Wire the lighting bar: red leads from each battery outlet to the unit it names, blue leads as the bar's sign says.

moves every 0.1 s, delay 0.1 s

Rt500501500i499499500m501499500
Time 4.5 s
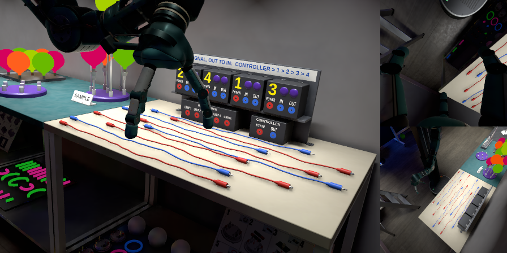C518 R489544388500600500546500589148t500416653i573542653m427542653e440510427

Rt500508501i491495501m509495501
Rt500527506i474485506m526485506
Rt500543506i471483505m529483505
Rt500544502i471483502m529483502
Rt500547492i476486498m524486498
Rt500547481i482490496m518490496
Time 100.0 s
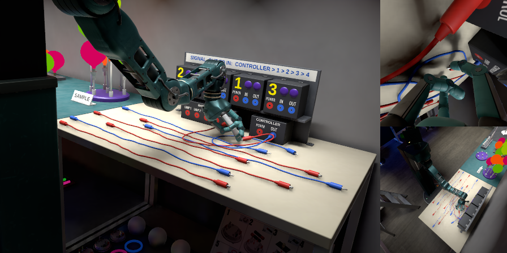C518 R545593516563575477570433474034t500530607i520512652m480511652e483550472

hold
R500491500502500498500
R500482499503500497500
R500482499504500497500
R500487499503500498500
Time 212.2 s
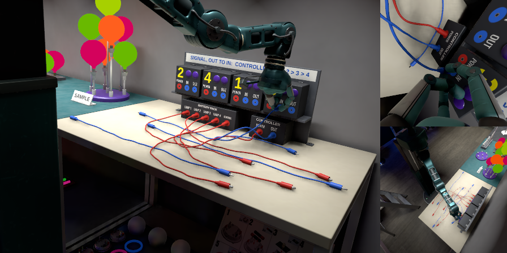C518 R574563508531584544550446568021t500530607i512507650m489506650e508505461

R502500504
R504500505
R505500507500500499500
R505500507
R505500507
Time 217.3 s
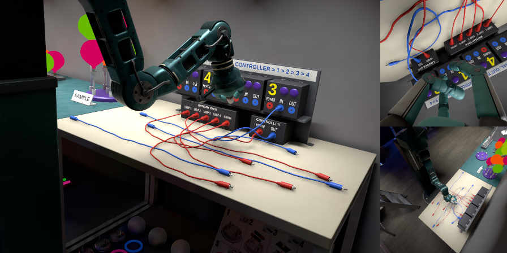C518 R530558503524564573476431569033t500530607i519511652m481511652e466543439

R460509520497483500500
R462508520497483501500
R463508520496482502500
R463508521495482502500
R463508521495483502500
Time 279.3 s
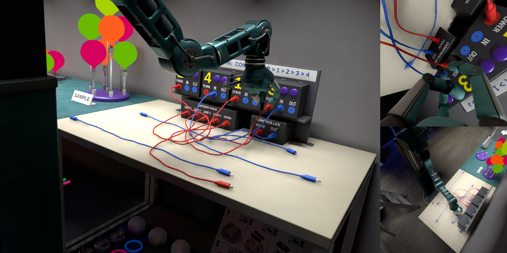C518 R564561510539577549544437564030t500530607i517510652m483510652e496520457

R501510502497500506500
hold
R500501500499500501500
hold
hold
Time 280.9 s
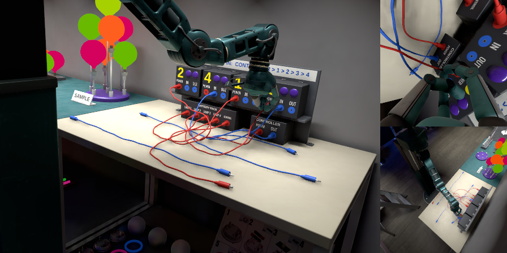C518 R564564510534582546549443567016t500530607i508505649m492505650e499517459

R504498505
R505496507501500499500
R506496508
R507495510
R508495511
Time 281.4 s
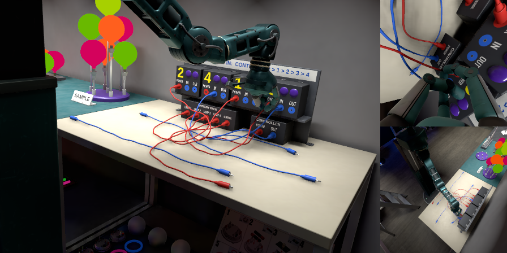C518 R564564511533583545549445567015t500530607i507504649m492504649e500515460

R509494512
R509494513
R510493515
hold
hold
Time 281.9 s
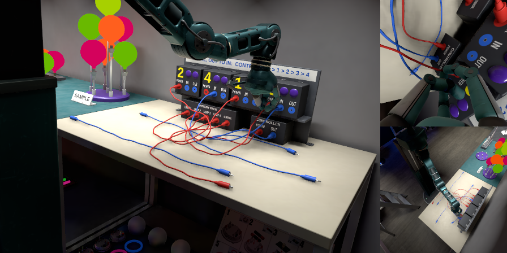C518 R565564512532584544550445567015t500530607i507504648m492504648e502512461

hold
R508496512
R505497507
R502498503
R501499502
hold
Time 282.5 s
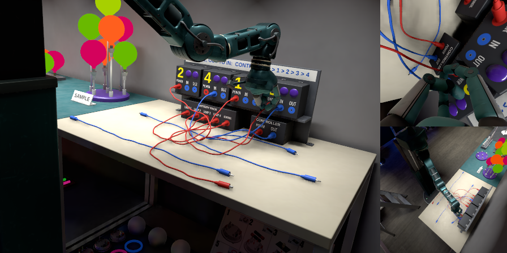C518 R565564512533583545549444567015t500530607i507504648m492504648e500515460

hold
Ri496498496m505497496
Ri512507499m488507499
Ri512507498m488507498
Ri512507498m488507498
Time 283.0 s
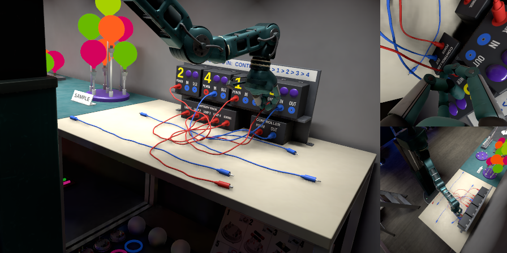C518 R565563512534582546548443566021t500530607i512507647m488507647e500515460

Ri509505503m491505503
Ri503502505m497502505
Ri499499505m501499505
Ri497498503m503498503
hold
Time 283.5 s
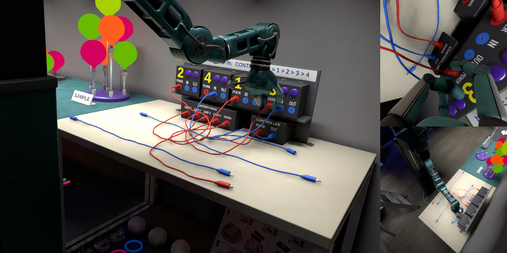C518 R565563512534582546548443566036t500530607i521512651m479512651e500515460

hold
hold
R500499500
R500494500e500495500
R500487500e500487500
R500482500e500481500
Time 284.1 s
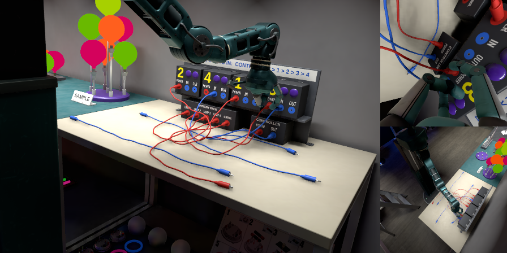C518 R565562512534582546548443566033t500530607i519511652m481511652e500513460

R500484500e500482500
R499490500e500489500
hold
R500500500
hold
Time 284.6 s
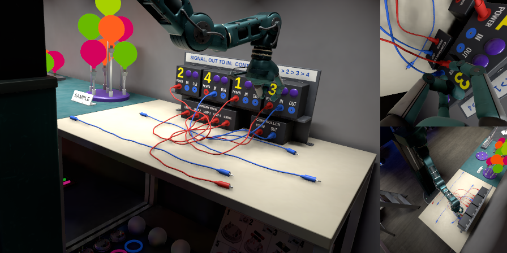C518 R565556512534582546548443566033t500530607i519511652m481511652e500508460

hold
R499499499500500499500
R496498493503500495500
R492497486506500491500
R490496474508503489500
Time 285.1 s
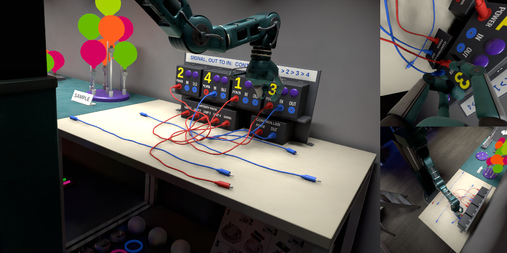C518 R564556510538579548545439565033t500530607i519511652m481511652e495514456

R490496465508507489500
R493498463507512492500
R497500467506515495500
R498502472506517496500
R496504475507517497500
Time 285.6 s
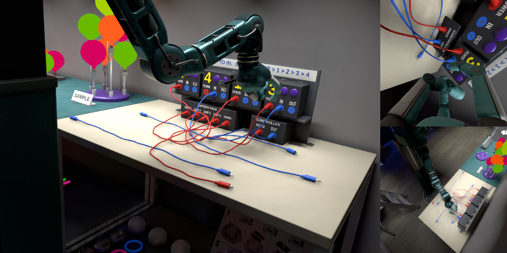C518 R561554493558566548546425548033t500530607i519511652m481511652e481529443

R493505474507517497500
R491506472507518498500
R487507470507518498500
R484508469507517499500
R480509467506517500500
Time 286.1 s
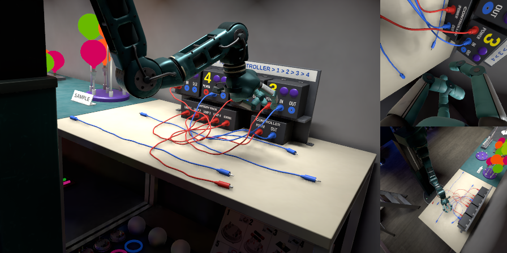C518 R556557478575557534553418521033t500530607i519511652m481511652e467536433

R478510466506517500500
R476510466506518501500
R477510468506518502500
R478509470506517503500
R478509471505517503500
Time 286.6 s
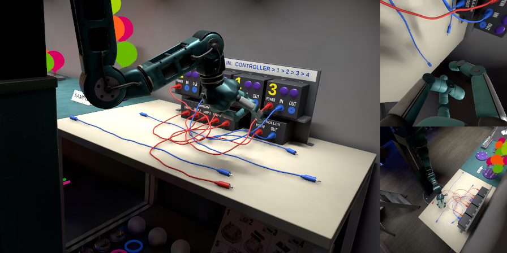C518 R544562460582556515557418494033t500530607i519511652m481511652e449539424

R479509472505518503500
R480509472505518504500
R480509473504518505500
R482509475503517505500
R484512477502517507500
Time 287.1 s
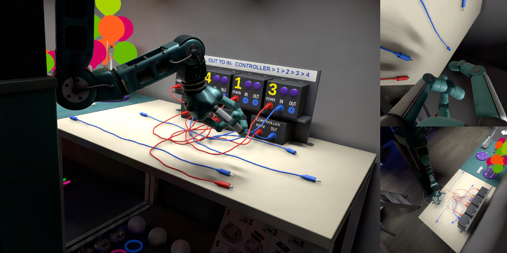C518 R532567445579561494557424468033t500530607i519511652m481511652e438538420

R486516479501516508500
R487524477497510511500
R487531476494503514500
R490530481494500515500
R494524487495499514500
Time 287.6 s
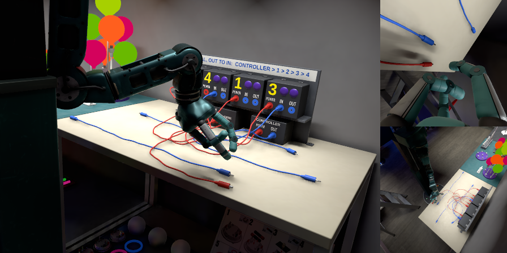C518 R524579432563575478564434460033t500530607i519511652m481511652e438538420

R498516492496499511500
R499510495497500508500
R500505498
hold
hold
